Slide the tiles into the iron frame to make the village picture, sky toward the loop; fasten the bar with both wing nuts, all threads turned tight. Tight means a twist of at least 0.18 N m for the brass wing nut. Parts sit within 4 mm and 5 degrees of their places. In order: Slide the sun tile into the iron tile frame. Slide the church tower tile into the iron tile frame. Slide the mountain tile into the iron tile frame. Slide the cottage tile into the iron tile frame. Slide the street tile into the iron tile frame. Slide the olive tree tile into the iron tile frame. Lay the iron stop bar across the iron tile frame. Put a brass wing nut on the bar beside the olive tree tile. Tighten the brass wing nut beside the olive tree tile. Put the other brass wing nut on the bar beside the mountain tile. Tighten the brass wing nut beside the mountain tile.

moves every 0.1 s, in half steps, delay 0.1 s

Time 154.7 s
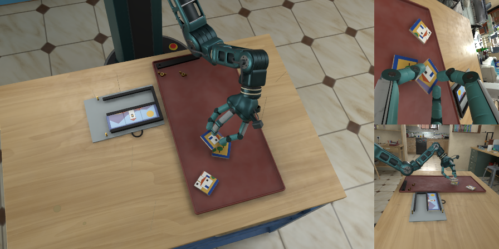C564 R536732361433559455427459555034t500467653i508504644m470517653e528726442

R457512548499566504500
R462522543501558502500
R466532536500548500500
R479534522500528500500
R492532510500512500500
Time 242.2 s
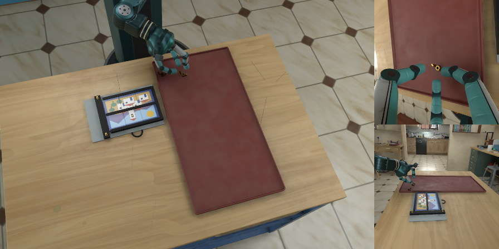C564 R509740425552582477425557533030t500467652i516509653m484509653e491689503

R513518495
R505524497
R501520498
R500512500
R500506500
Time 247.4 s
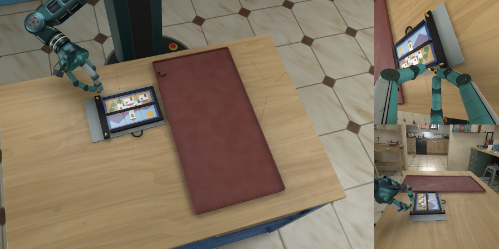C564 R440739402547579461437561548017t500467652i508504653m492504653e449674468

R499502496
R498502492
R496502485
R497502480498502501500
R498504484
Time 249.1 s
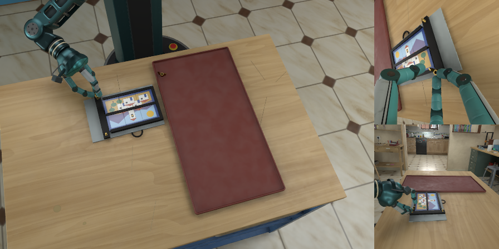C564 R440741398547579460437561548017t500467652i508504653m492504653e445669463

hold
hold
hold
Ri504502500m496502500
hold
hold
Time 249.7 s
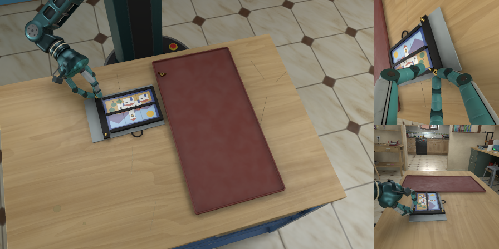C564 R440742398547579460437561548019t500467652i509505653m491505653e443666461

Ri504502500m496502500
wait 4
Ri500500499
hold
hold
R500494500t500503500i513507500m487507500
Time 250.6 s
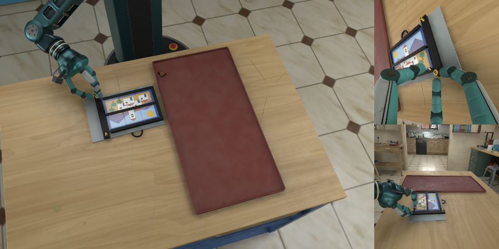C564 R440742398547579460437561548026t500467652i513508652m487508653e443667462

R500488500t500500501i515509500m484509500
R500480500501496504500t500499500
R500472500499488513500i507504500m493504500
R500476500499478527500
R500486500500468541500
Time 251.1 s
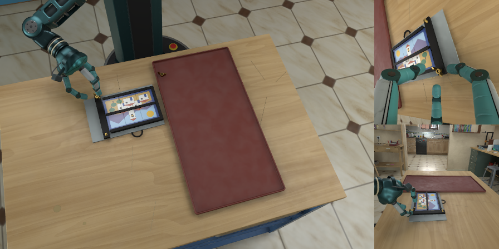C564 R439738398545581462432558545048t500467653i528516652m472516653e448672465

R502496499500464549500
R502502499499464552500
R504500501499464550500
R505498503499464550500
R503500503500466548500
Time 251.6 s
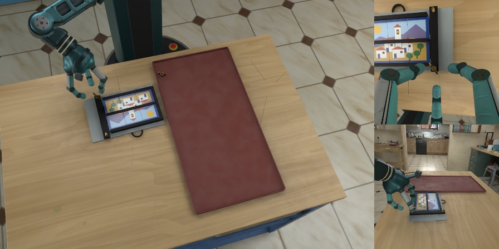C564 R439737399515595472404521518050t500466652i529517652m471517653e458677466

R502504501499470546500
R502506501500478533500
R502506501501486520500
R500502500500492508500
hold
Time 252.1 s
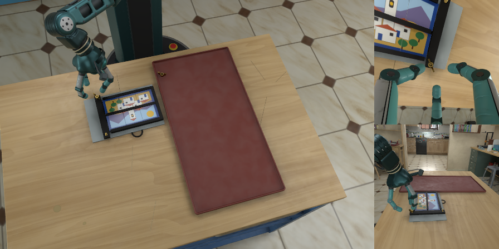C564 R439738399488595472401486494050t500466652i529517652m471517653e467681468

R498500501500500500500
hold
hold
R497498497
R490500494
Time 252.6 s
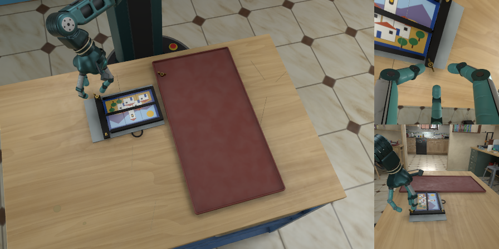C564 R438738399487595472401485492050t500466652i529517652m471517653e467681468

R480500489
R473500482
R468498479
R470502481501502502500
R480510489
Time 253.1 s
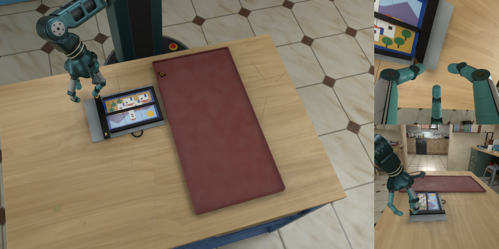C564 R432738395487595472401485492050t500466652i529517652m471517653e463678463

R493516496500500500500
R498514501
R499508502
R497504511
R495502522
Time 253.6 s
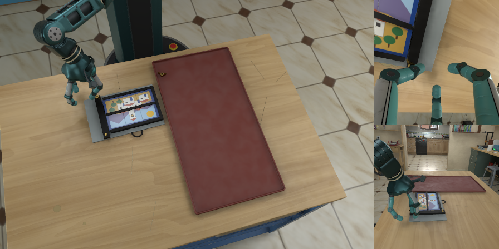C564 R430741395487595472401484493050t500466652i529517652m471517653e460676461

R505500528
R522500529
R532502521
R536502505t500498501
R533502491t500497501
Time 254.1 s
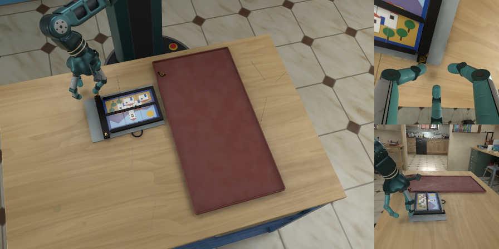C564 R434741400487595472401484493048t500470651i529517652m471517653e464680467

R527500476t500495501
R526500458t500496501
R521500445t500496501
R486498456
R452500482t500501500
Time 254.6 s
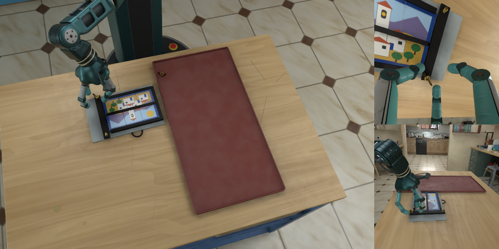C564 R440741391487595472402484493051t500465653i529517652m471517653e466679463

R444498508
R458498528
R477500537
R493500535
R509500533
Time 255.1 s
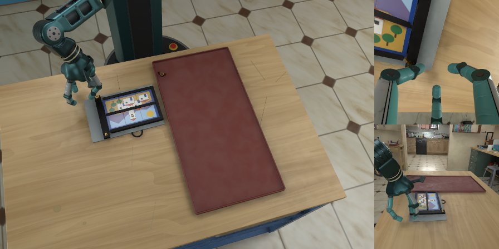C564 R429741396487595472401485493050t500466653i529517652m471517653e460676461

R522502529
R532502519t500499500
R536502503
R532502490t500497500
R527500476t500495501
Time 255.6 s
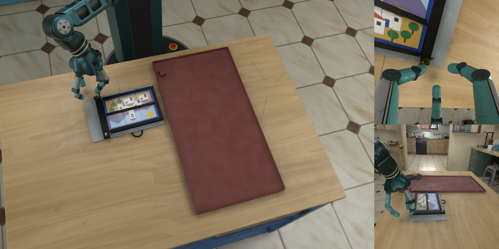C564 R435741400487595472401484493048t500470652i529517652m471517653e465680467

R527500460
R523500444t500495501
R488498454t500497501
R451500480t500501500
R444500508
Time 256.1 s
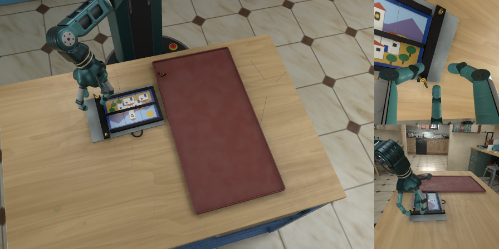C564 R437741390487595472402484493051t500464653i529517652m471517653e465677460

R456498530
R477498537t500501500
R493500535
R510500532
R522502529
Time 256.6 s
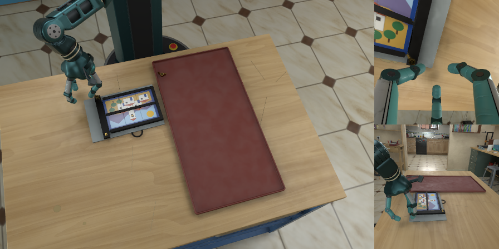C564 R429741397487595471401484493049t500467652i529517652m471517653e461677463

R532502519
R536502503
R532502490
R527500476t500495501
R526500458
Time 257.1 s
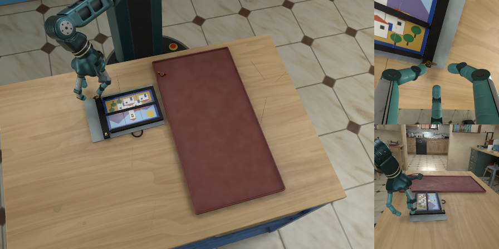C564 R437741399487595472401484493048t500470652i529517652m471517653e466681467

R523500444t500495501
R488498455
R452500482t500501500
R444498508
R456498528
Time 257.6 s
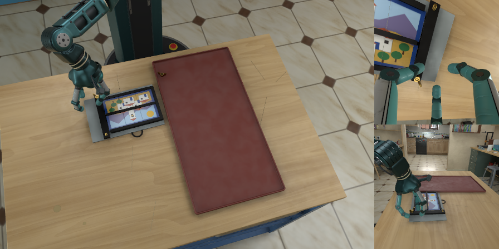C564 R434741390487595472401484493051t500465653i529517652m471517653e463676459

R475500538t500501500
R493500535
R510500532
R522502529
R532502519
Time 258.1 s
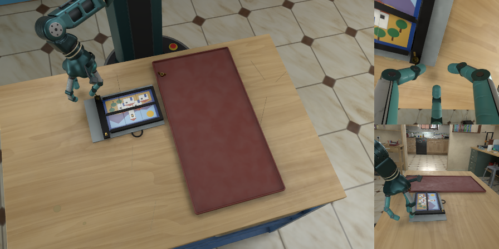C564 R430741399487595472401484493049t500468652i529517652m471517653e462678464

R536502503
R532502490t500497500
R527500476t500495501
R526500458
R523500444t500495501
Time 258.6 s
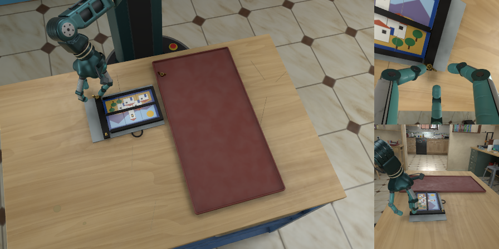C564 R438741398487595472401484493049t500468652i529517652m471517653e466680466

R486498456
R452500482t500501500
R444500508
R456498528
R477498537t500501500
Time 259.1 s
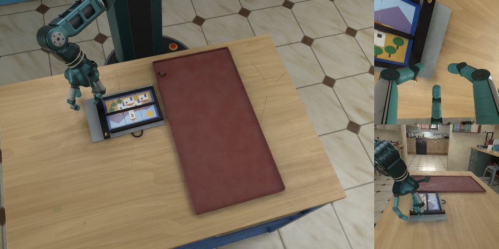C564 R431742392487595472401485493050t500466653i529517652m471517653e461675459

R493500535
R510500532
R522502529
R532502519
R536502503
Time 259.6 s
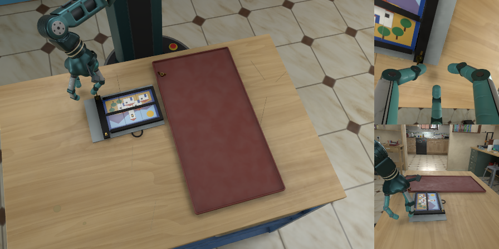C564 R432741400487595472401484493048t500469652i529517652m471517653e463679466

R532502490t500497500
R527500476t500495501
R526500458t500495501
R523500444t500495501
R486498456
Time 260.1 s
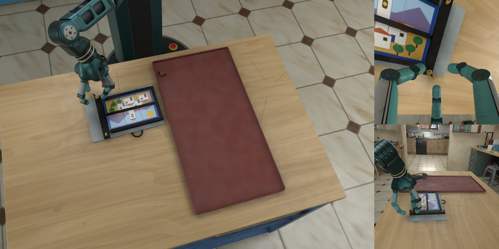C564 R440741394487595472402484493050t500465653i529517652m471517653e466680465

R453500479t500501500
R461498494
R485498500t500502500
hold
hold
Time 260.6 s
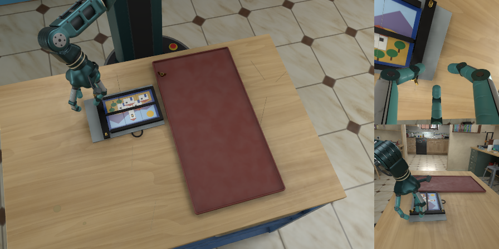C564 R434741390487595472401485493050t500466653i529517652m471517653e461675458

hold
hold
R483500515
R471500530
R477500537
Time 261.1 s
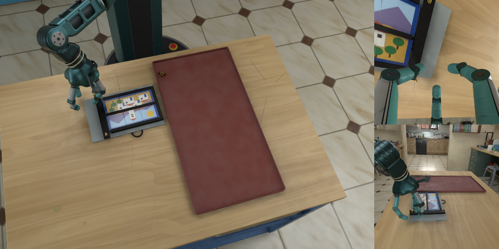C564 R431741392487595472401484493050t500466653i529517652m471517653e461675459

R491500535
R509500533
R524502529
R532502519t500499500
R536502503
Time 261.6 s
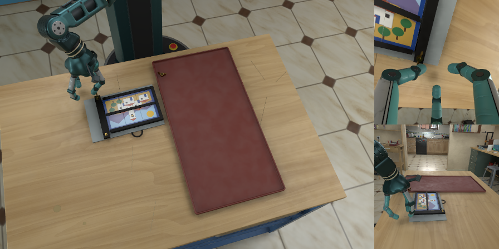C564 R432741400487595472401484493048t500469652i529517652m471517653e463679466

R532502490t500496501
R527500476t500495501
R526500458t500495501
R523500444t500495501
R486500456
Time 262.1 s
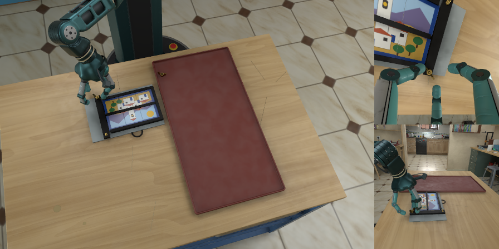C564 R440742394487595472402484493050t500465653i529517652m471517653e467680465

R451500480t500501500
R444498508
R456498530t500502500
R477500537
R493500535
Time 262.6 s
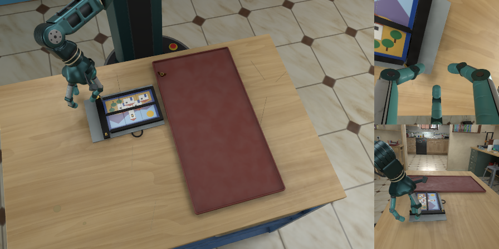C564 R430742394487595472401485493050t500466653i529517652m471517653e460675460

R510500532
R524502529
R532502519t500499500
R534502504
R532502490t500497500
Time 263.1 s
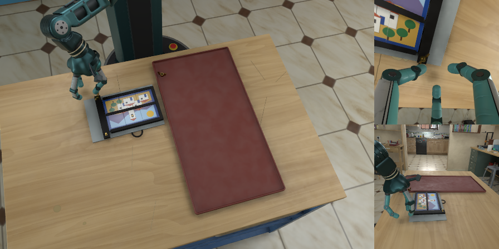C564 R434742400487595472401484493048t500470652i529517652m471517653e464680467

R527500476t500495501
R526500458t500495501
R523498444t500495501
R488498455
R451500480t500501500
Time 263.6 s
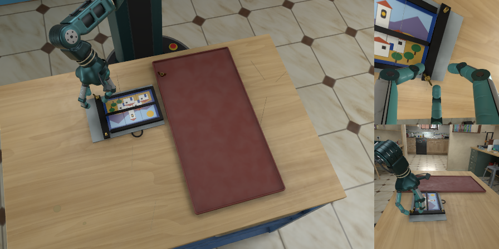C564 R440742391487595472402484493051t500465653i529517652m471517653e466679462

R444500508t500502500
R458498528
R477498537
R493500537
R509502533
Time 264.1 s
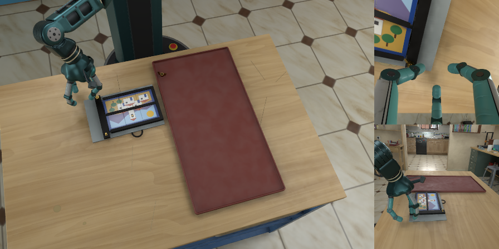C564 R429741396487595472401485493050t500466653i529517652m471517653e460676461

R522502527
R532502519
R536502505
R532502490
R527500476t500495501
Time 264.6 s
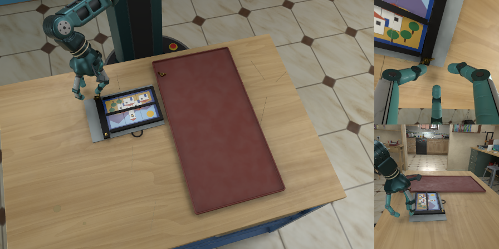C564 R436742400487595472401484493048t500470652i529517652m471517653e465681467

R526500458t500495501
R523500444t500495501
R488498454
R451500480t500501500
R444498508
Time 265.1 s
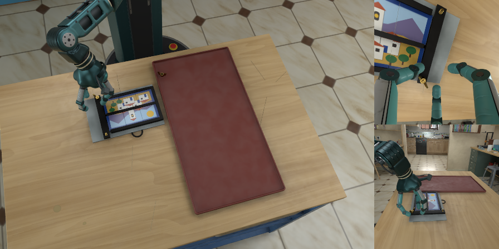C564 R437742390487595472402484493051t500465653i529517652m471517653e465677460

R458498528t500502500
R481498538
R499500537
R504500524
Rt500499500
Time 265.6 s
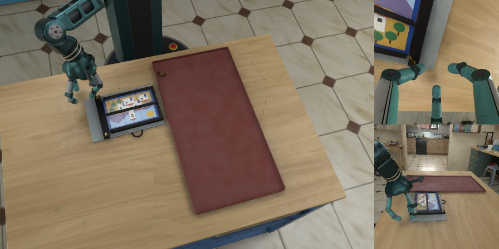C564 R430741397487595471401484493049t500468653i529517652m471517653e461677463

hold
Rt500498500
Rt500502500i498499500m503499500
R502496501t500508500i493496500m507496500
R502488499500498500500t500511500i490494500m511494500
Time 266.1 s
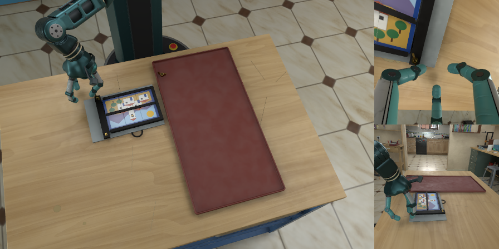C564 R430741398487595472401485493046t500470652i528516652m472516653e462678464

R507470496497490503500t500511500i490494500m511494500
R513460495491480504500t500502500i496498499m504498499
R526474495481466505500t500511496i486492493m514492493
R538494494470452506500t500503500i497498500m503498500
R540506496468448504500t500507497i491495496m509495496
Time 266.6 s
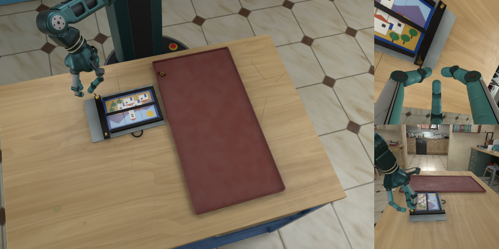C564 R435735396491591460405480475014t500484650i513508649m487507650e464679466

R536510497472454503500t500497502i505503503m496502503
R524516498482468503500t500501500i499499500m502499500
R513520501492480500500t500509496i490494494m511494494
R506514500t500501500i499500500m501500500
Rt500495502i504503503m494503503
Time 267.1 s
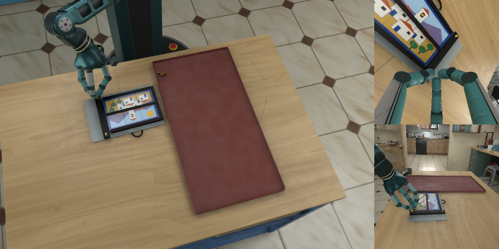C564 R442738395505582443418471451001t500490649i508505648m493504648e467682470

R500500500500500500500
Rt500496502
hold
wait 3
R500502500
R500508500
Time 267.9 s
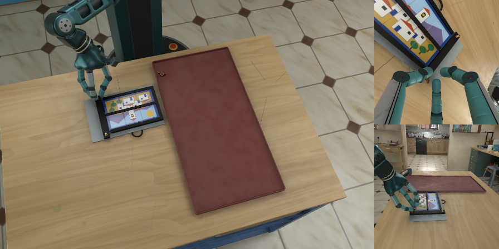C564 R442739395505582443418471451017t500482653i514508652m485508652e466682470

R500516500
R500520500500502500500
R500514500500520500500
R502508501500542500500
R502502501500552500500
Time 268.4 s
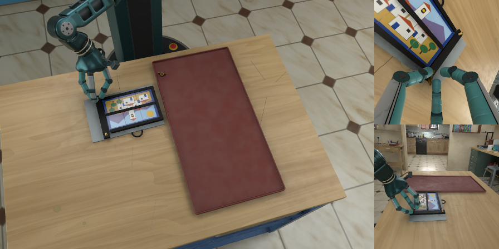C564 R442742395502582443415472456017t500483653i514508652m485508652e467682471

R504498501498554501500
R502498499498554501500
R502500499500554500500
R502500499500556500500
R502500499498556501500
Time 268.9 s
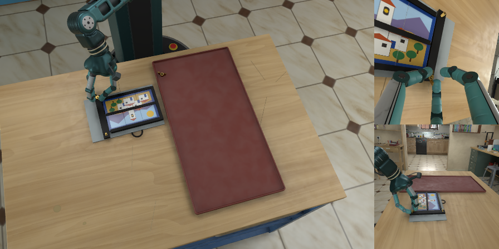C564 R442743395474582449404471503018t500482653i514508652m484509653e477687480

R502500499498554501500t500501499
R502500499500554500500t500502499
R502500499500556500500m501499499
R501500498500556500500
R501500498500554500500m502499499
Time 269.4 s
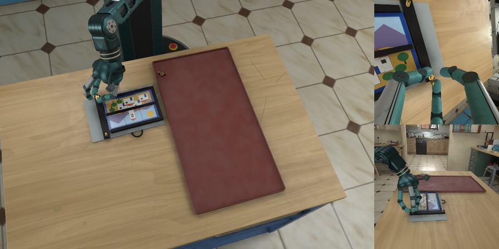C564 R441743396452582469419471551019t500482652i514508652m484509653e482688482

R502500499498554501500t500503500
R502500499498556501500
R501500498500556500500m503498498
R501502498500554500500t500504499
R499500498500554500500
